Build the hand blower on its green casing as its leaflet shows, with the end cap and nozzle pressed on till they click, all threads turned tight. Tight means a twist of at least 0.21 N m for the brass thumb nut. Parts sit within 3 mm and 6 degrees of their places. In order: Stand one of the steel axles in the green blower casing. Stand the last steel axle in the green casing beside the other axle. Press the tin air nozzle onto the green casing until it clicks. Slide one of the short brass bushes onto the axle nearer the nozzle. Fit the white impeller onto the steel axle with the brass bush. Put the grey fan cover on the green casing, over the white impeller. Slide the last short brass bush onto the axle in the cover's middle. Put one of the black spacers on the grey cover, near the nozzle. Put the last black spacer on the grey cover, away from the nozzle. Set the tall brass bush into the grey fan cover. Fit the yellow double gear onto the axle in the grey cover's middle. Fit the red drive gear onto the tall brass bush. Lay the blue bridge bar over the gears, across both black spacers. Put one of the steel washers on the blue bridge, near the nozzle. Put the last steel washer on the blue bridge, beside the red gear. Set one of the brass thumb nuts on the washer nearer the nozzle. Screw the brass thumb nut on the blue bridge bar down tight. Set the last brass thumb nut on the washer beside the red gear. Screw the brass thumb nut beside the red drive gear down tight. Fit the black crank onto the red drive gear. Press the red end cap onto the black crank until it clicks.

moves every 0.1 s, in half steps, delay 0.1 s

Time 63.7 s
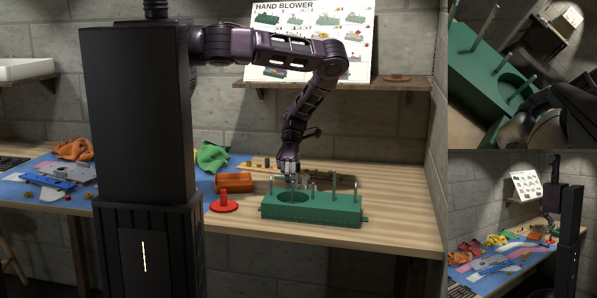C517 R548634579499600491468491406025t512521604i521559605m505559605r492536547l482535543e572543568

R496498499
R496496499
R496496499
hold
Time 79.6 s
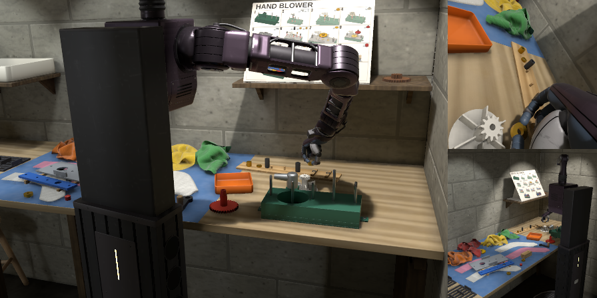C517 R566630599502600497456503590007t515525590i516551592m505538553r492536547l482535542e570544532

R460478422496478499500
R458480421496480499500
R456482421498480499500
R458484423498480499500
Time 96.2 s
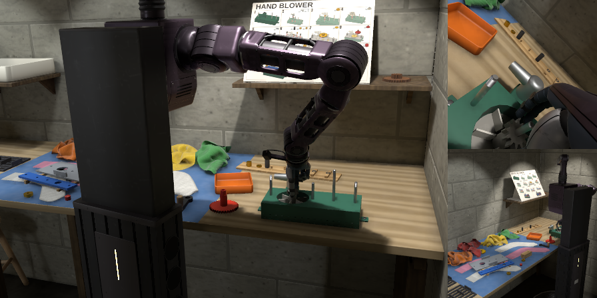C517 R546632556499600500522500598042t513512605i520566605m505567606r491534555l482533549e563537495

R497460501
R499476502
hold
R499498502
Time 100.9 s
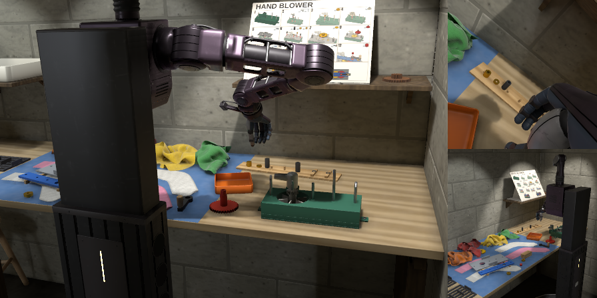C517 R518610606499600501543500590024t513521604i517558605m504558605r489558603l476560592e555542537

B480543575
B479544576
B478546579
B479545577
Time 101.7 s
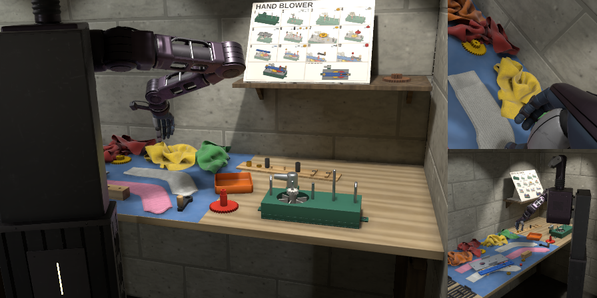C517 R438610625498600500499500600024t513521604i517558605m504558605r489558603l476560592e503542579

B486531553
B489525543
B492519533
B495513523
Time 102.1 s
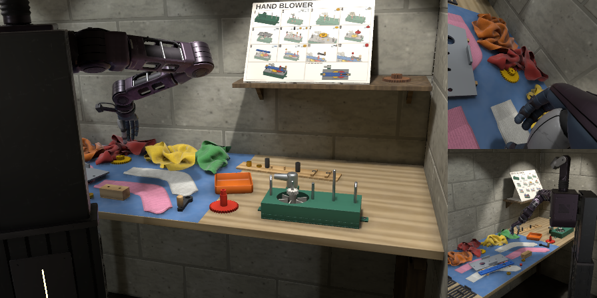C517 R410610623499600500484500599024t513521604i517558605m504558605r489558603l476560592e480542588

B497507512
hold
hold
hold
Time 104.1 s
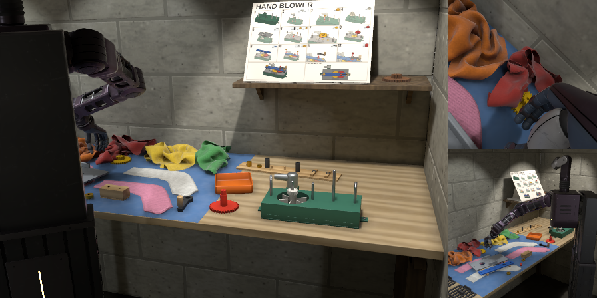C517 R371631663499600499537501593024t513521604i517558605m504558605r489558603l476560592e423560614

R436520494503526499500e403502497
R456510493503520499500e429498496
R480502497502512501500e463496497
R494500498500504500500
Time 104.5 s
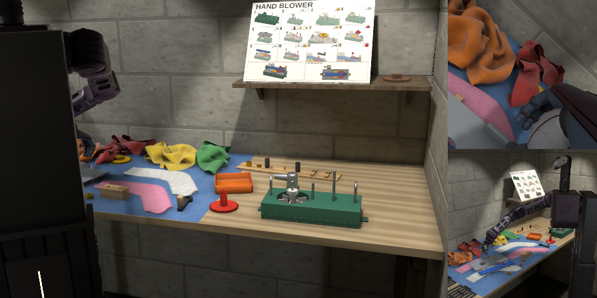C517 R359635663500600500553500585024t513521604i517558605m504558605r489558603l476560592e402562613

R499500497
hold
R499500497
R499512497
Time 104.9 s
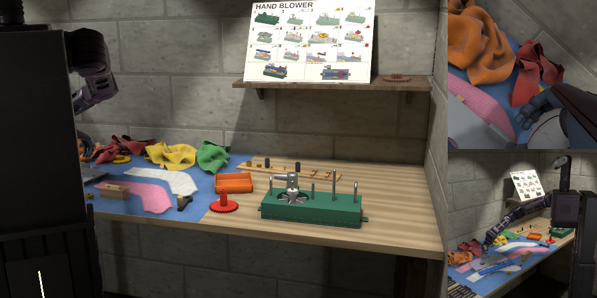C517 R359635663500600500553500584024t513521604i517558605m504558605r489558603l476560592e400561613

R499526497
R499530496
R499526496502500501500
R499520497
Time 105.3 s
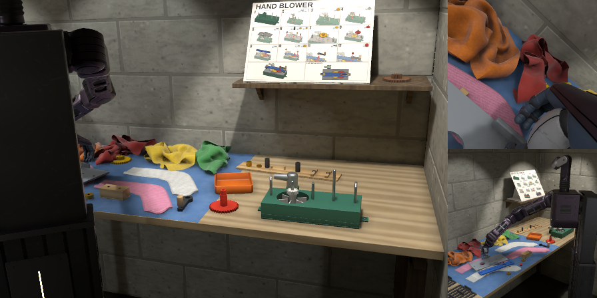C517 R360641663500600500553500585024t513521604i517558605m504558605r489558603l476560592e399564611

R499514497
R499506497
hold
hold
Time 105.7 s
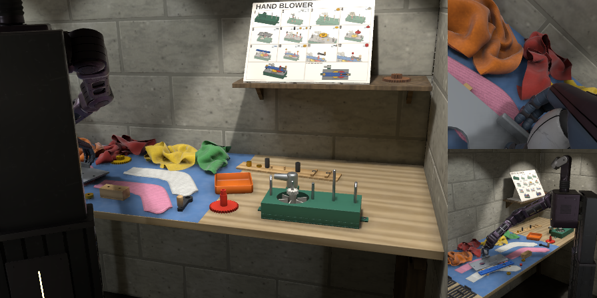C517 R359644663500600500553500585024t513521604i517558605m504558605r489558603l476560592e397566610

Rt500503501i500494500m499496501r500494500l500495500
hold
Rt500504500i500494500m500496500r500494499l501495500
Rt500505500i500494500m500494500r500494499l501494500
Rt500506500i500494500m500494500r500494500l500494500
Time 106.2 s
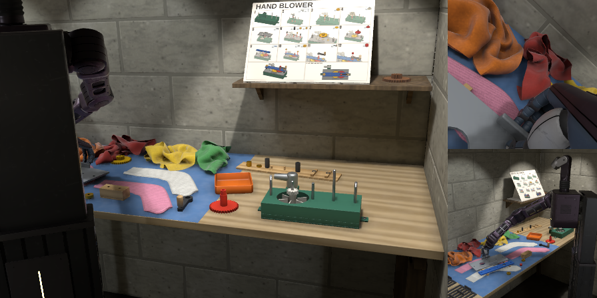C517 R359643663500600500553500585016t513524605i517551606m503553605r489552602l477555592e397566610

Ri500494500m500495500l500495500
R499500497t500505500i500499500m500494500r500501500l500494500
Rt500506499i500500499m500494499r500501500l500494500
Rm500498499
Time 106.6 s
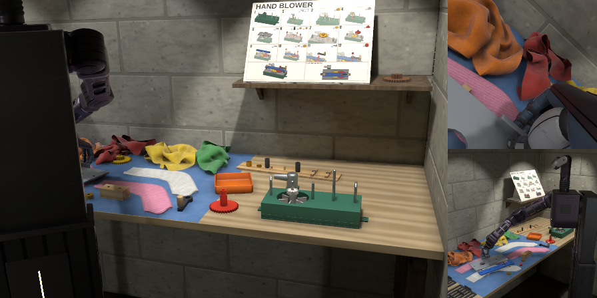C517 R360643663500600500553500584005t513530605i518548606m503547606r489548602l477548592e397566610

Rt500506498i500494498m500496498r500499500l500495500
Rt502519492i499487496m501493496r501497499l501498499
Rt504530485i499482493m501489495r501495498l501497499
Rt505533481i498481491m501489494r501495498l502496499
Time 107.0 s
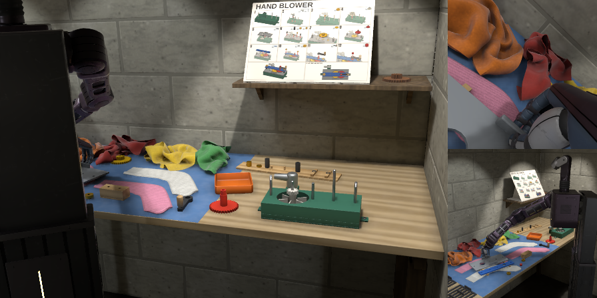C517 R360644663500600500553500585003t513531604i518546605m503547606r489548602l476545593e397566610

Rl501497499
Rr500497499l502497499
Rl501496499
Rm501490495l501497499
R497496497
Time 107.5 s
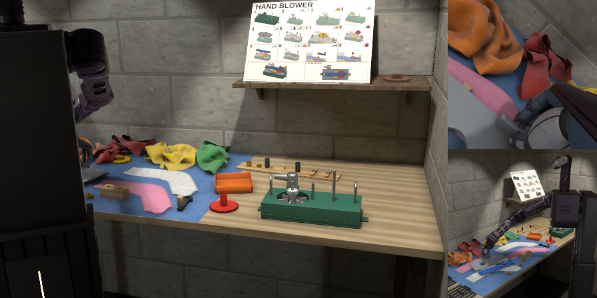C517 R360644663500600500553500585001t513532604i519545605m503546605r490546602l477544592e397566610

R497484497
R500470500
R500462500
R501460498
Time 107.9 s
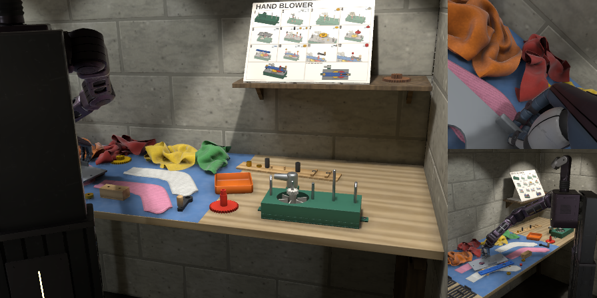C517 R359641663500600500553500585001t514532604i519546606m504545605r490545601l477543592e399565611

R499462497e511470517
R499466497e505466517
R499478497e502476511
Rt502533481i497481490
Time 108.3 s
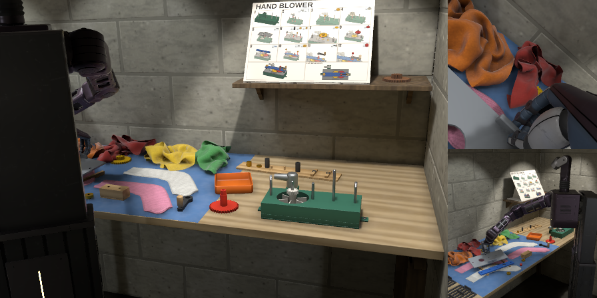C517 R359633663500600501553499585001t514532604i519545606m504545605r490545601l478542591e401559614

hold
hold
hold
R499496497
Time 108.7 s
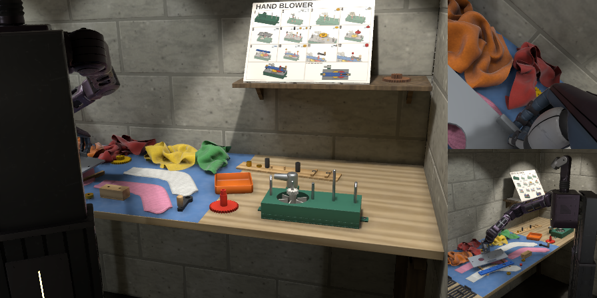C517 R360632663500600501553499584001t514532604i517546605m504545605r490544601l478542591e402558615

R499496496
R499496496
Rm500492496
hold
hold
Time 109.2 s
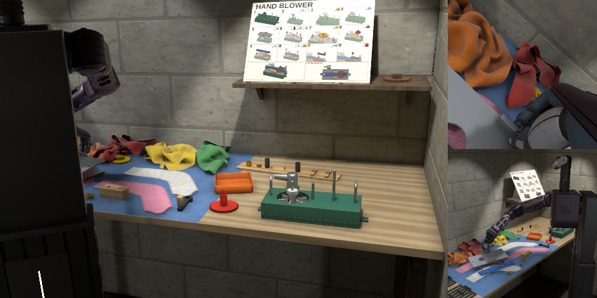C517 R360632662500600501553499584001t514532604i517546605m503545605r490544601l478542591e402558615

R524488494500490500500e534478512
R550480490500478500500e567452522
R578474485497474501500e590440522
R594468481497474501500e611446510
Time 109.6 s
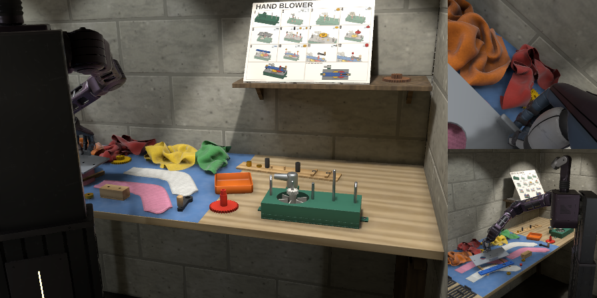C517 R365630662500600501547499588001t513532604i517546605m502545605r490544601l478542591e409553617

R599462474498476499500e616454497
R594458468498478499500
R591456465498478499500
R591454460498480499500t502533481i499480490m502493497r500498499
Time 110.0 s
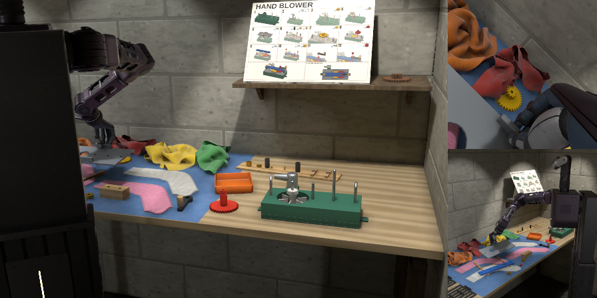C517 R385623657500600501530500595001t513532604i517546605m502545605r490544601l478542591e433542617

R590452458500482500500
R586450456500484500500
R585450454498484499500
R585450452497486501500
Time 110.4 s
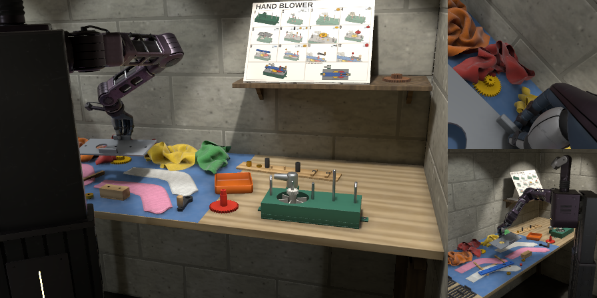C517 R405613648500600501516499599001t513532604i517546605m504545605r490544601l478542591e457535606

R585450452497486501500
R585452454498486499500
R588452457498488499500
R589452460500490500500
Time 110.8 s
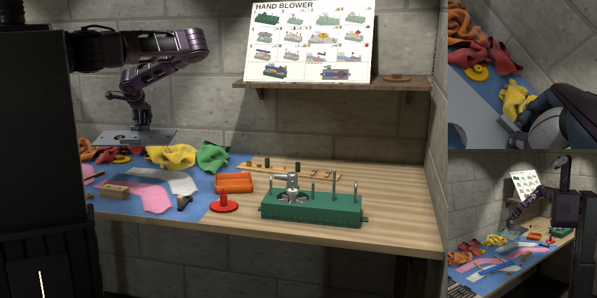C517 R424603638499600500505500600001t513532604i517546605m504545605r490544601l478542591e478531585

R590454462500490500500
R591458467498492499500
R591458471498492499500
R584462473499492497500
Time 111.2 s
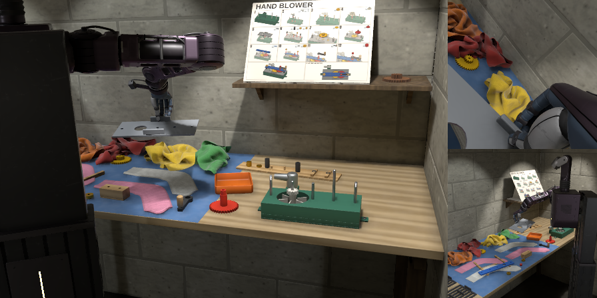C517 R444593630499600500498500600001t513532604i517546605m504545605r490544601l478542591e488534557

R569468478
R548476485500498500500
R524488494
R507496498
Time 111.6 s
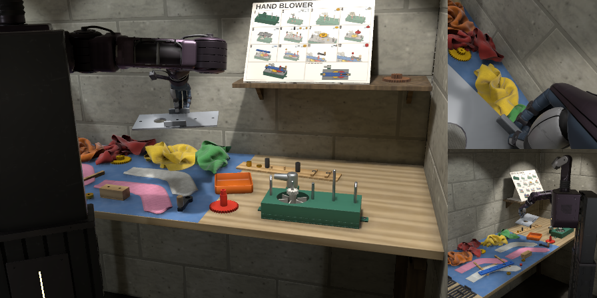C517 R460586625499600501494499600001t513532604i517546605m504545605r490544601l478542591e490535541

hold
hold
hold
Rm500494498r501497499
R495500502
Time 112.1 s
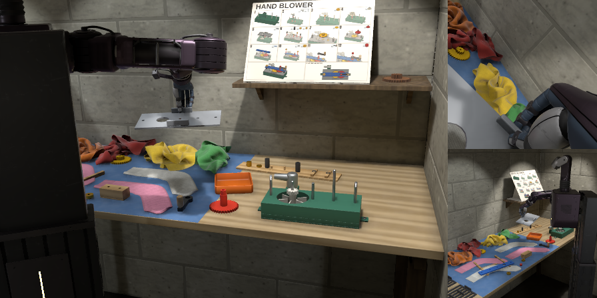C517 R461586625499600501494499600001t513532604i517546605m504545605r490544601l478542591e490535540

hold
R495500502498500499500
hold
R498498499
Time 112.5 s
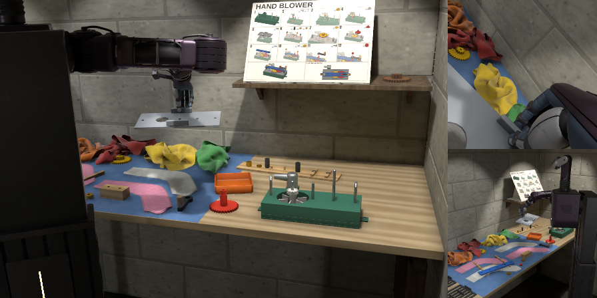C517 R460586625499600500494500600001t513532604i517546605m504545606r490544601l478542591e490534541

hold
B501499497
B505495487
B511490473
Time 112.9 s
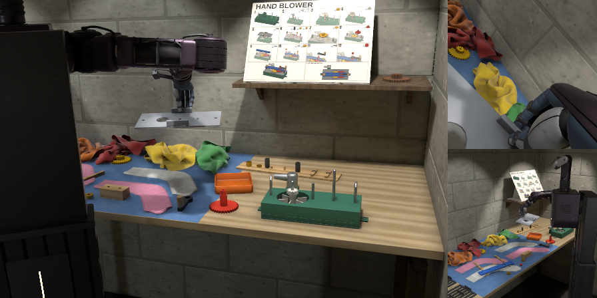C517 R461586625499600500495500600001t513532604i517546605m504545606r490544601l478542591e490534541

B517484459
B521480448
B524476439
B527473432
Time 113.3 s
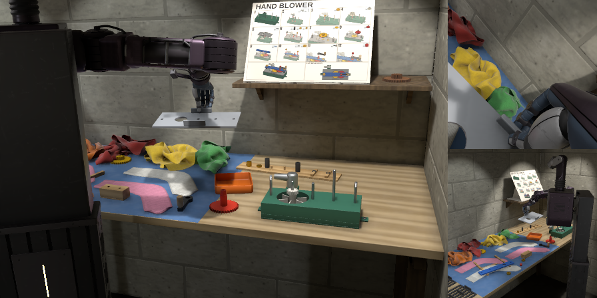C517 R481586623499600500509500600001t513532604i517546605m504545606r490544601l478542591e496534536

B528472429
B528471426
B527472429
B526474434
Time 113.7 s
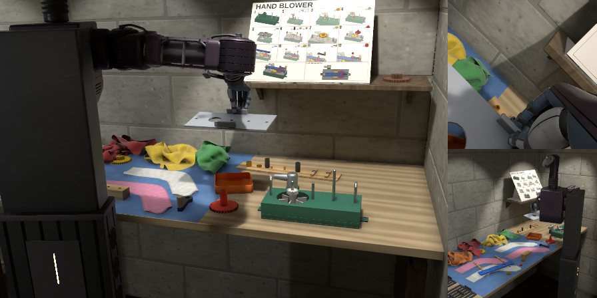C517 R511586613499600500530500595001t513532604i517546605m504545606r490544601l478542591e507534525

B523478442
Rt501532482 B519481452
B514487465
B509492478
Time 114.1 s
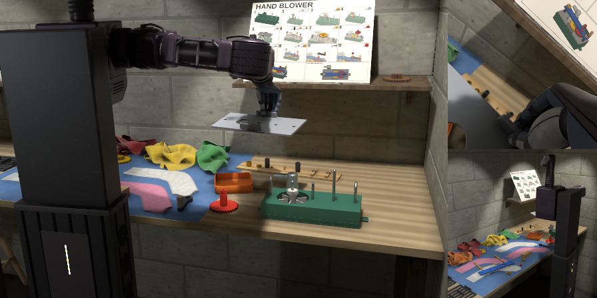C517 R532586602499600500545500589001t513532604i517546605m504545606r490544601l478542591e514534515

B503497492
hold
hold
hold
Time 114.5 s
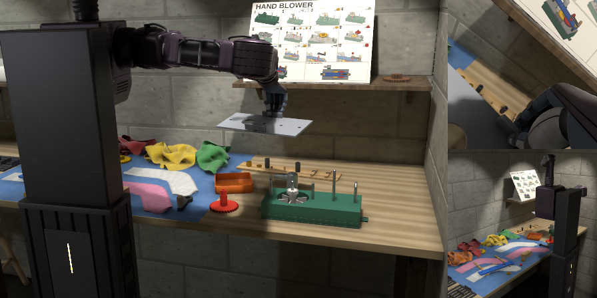C517 R534586599500600500547500588001t513532604i517545605m504545606r490544601l478542591e515534512

hold
R499500502
R497508501e500510500
R496524501e500526500
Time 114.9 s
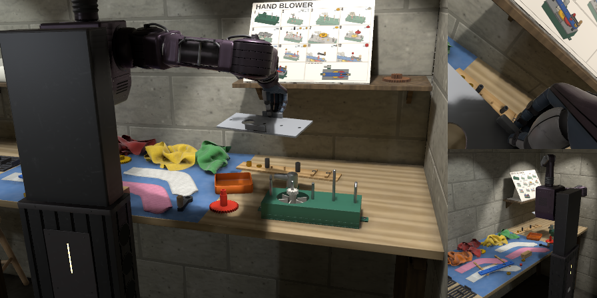C517 R534586599500600500547500588001t513532604i517545605m504545606r490544601l478542591e515534512

R497540501e501536503
R499550502e501540503
R499540502i499479489m499495498r500496498e501536503
R497532501e500534500
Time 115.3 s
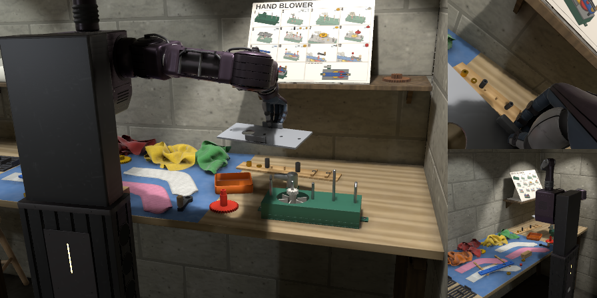C517 R534595599499600500547500588001t513532604i517545605m504545606r490544601l478542591e515541512

R496530501e500534500
R497532501e500534500
R497528501i499479489m501497499e500532500
R497514501e499530497
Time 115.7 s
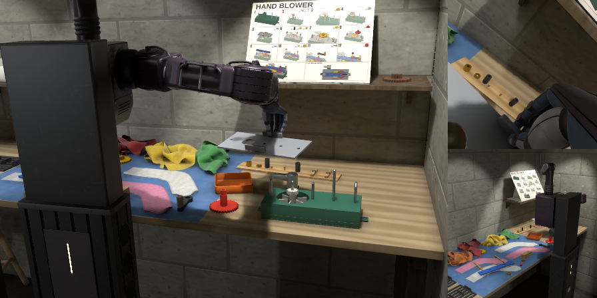C517 R534603599500600500547500588001t513531604i517545605m503545605r490543601l478542591e515549512

hold
hold
hold
hold
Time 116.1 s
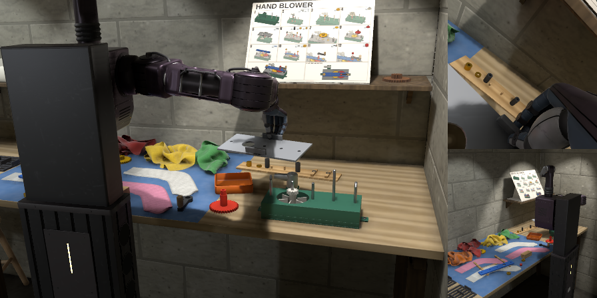C517 R534604599500600501547500588001t513532604i517545605m503545605r490543601l478542591e515553512

R513502488497498501500
R527504472497496503500
R540504455496492505500
R547502445494490504500
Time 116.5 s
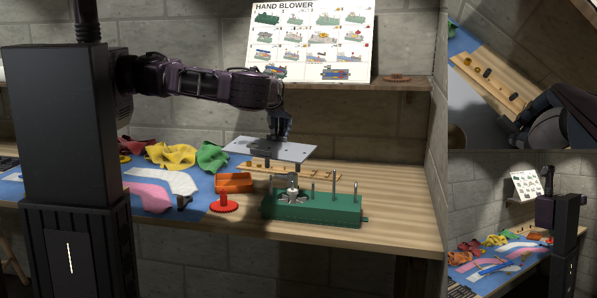C517 R537605596498600499546501589001t513531604i517545605m503545605r490544601l478542591e514552510

R551504442494488504500
R551504440494486504500e488506485
R553506436494484504500e490512488
R550506437492482504500e497510497
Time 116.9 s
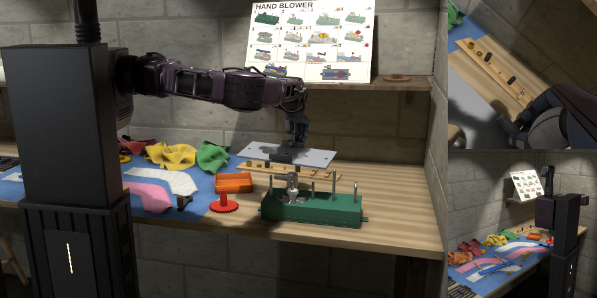C517 R550606581495600495536506593001t513532604i517545605m503545605r490544601l478542591e510552506

R547508440492482504500e504508506
R542508447492482504500
R533510461493486502500
R523510472495492502500
